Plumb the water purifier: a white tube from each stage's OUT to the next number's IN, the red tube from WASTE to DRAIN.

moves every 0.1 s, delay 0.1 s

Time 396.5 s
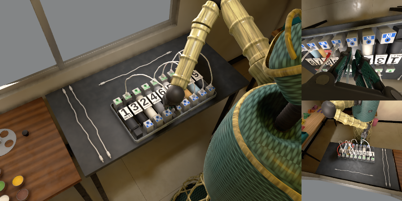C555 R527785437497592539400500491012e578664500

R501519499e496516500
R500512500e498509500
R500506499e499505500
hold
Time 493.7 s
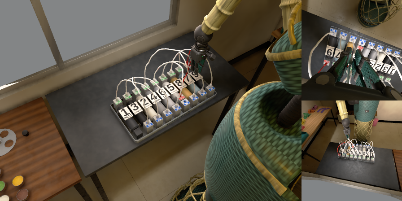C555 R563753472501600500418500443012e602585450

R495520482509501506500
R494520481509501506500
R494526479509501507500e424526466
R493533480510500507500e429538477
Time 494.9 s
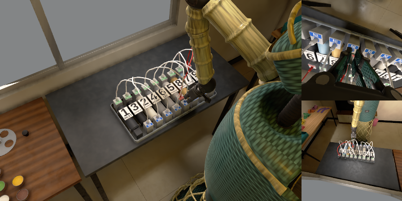C555 R558792455480593532416500445012e541622442

Re502500503
hold
hold
hold
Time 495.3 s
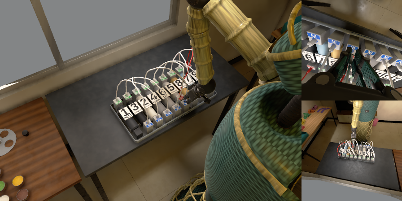C555 R557793455479593532416500445012e542623444

R500501500
R500503500
R501505500
R501506500
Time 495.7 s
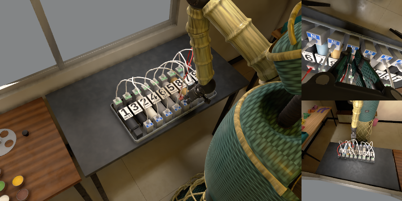C555 R558793455479593532416500445012e542623444

R500506500
R499505500
R499505500
R500505500
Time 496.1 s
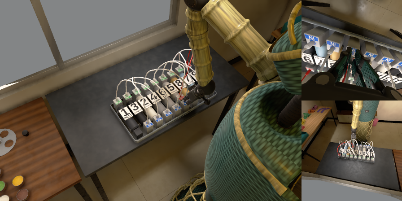C555 R558796455479593532416500445012e541626446

R500505500
R500506500
R500506500
R500507500499500499500
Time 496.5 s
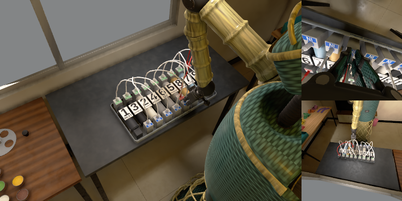C555 R558798455479592532416500445012e540629446

R500508500
R501508499498500499500
R501509499
R501510500497500498500
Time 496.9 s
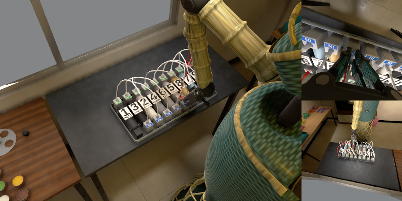C555 R558799455479592532416500445012e540630447

R501510500
R501511499
R501511499
R501511499497500497500
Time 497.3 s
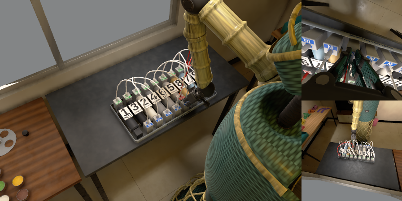C555 R558800455479592532416500445012e540631448

R501512499
R501514499
R501515499
R500501501500500500500
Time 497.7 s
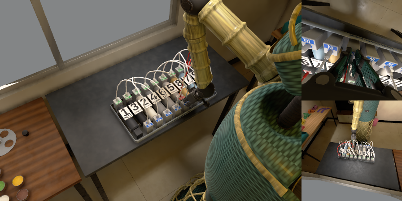C555 R558800455479592533416500445012e539632447

hold
hold
hold
hold
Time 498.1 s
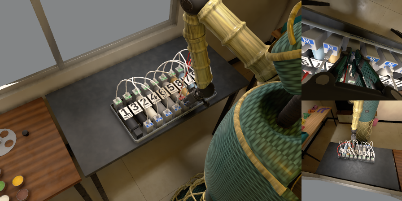C555 R558800455479592532416500445012e539632447

hold
R500498501
R500497501
R500497500500500500500
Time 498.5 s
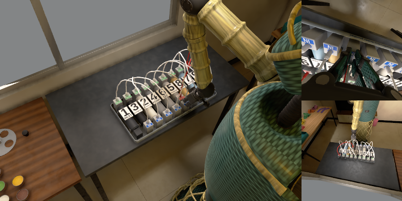C555 R558800455479592532416500445012e540632447

R500497500
hold
hold
R500499500e500501501
R500501500501500500514e502502505
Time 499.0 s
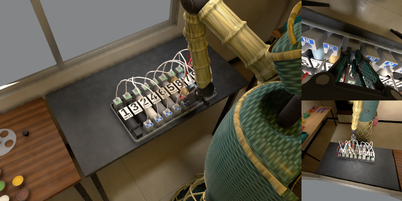C555 R558800455479593531416500445012e540631448

Re502502504
hold
hold
hold
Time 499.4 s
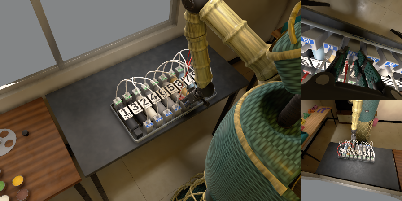C555 R558801455479593532416500445026e541631449

R501495498
R502489497
R505483493
R508477488500500500505
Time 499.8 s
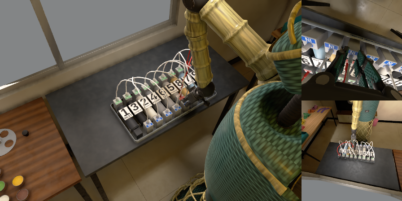C555 R558798455479592532416500445026e541629448

R508468488498500498500
R506461490495500496514
R503456497491500494500
R499453503488500492522
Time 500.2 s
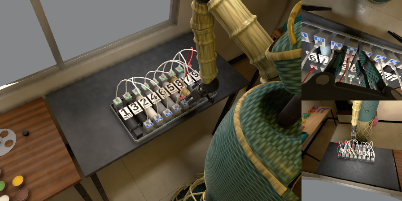C555 R561785450482594529416501445043e547614442

R495453509486500491500
R492456512485500490528
R491466513487500490500
R492478511490500492514
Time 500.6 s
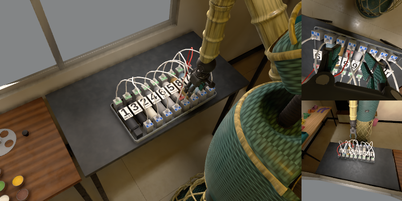C555 R560766452494599510416500445076e569589435

R494489507493500495500
R496497505495500497500
hold
hold
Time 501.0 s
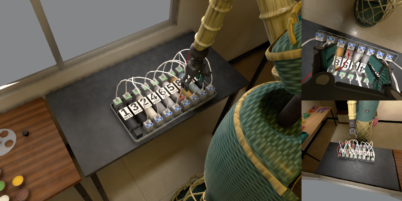C555 R557760455502600498416501445090e575585436

hold
hold
R500500500
R500499500
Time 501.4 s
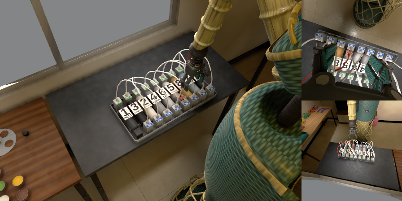C555 R557760456502600498416501445090e575586436

R501493499499500499500
R502485497498500499500
R503474495497500498500
R504464493495500497500
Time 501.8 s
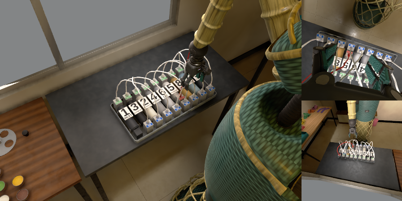C555 R557757455503600496416500445090e578583434

R505456492494500496500
R505453491494500495500
R505456492494500496500
R504464493495500497500
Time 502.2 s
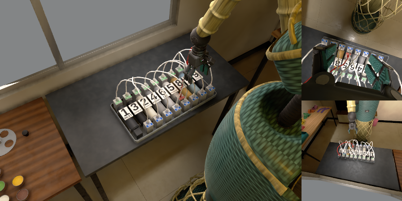C555 R559739452508599488416500445090e590572424

R503475496496500497500
R501485498
R499493499
hold
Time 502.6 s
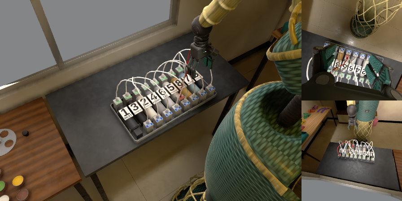C555 R561727450511598483416500445090e598567418

R500500500
hold
hold
hold
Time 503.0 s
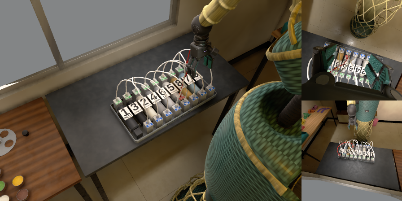C555 R561727450512598483416500445090e598567417

hold
hold
hold
hold
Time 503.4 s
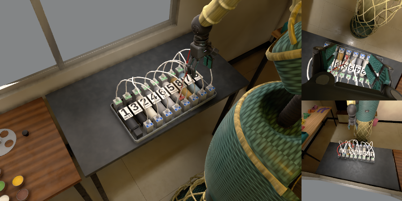C555 R561727450512598483416500445090e598567418

hold
hold
hold
hold
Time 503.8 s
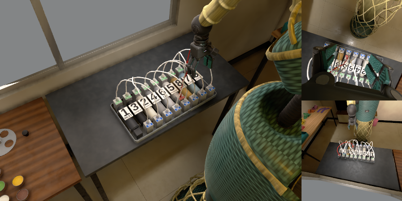C555 R561727450512598483416500445090e598567418

done
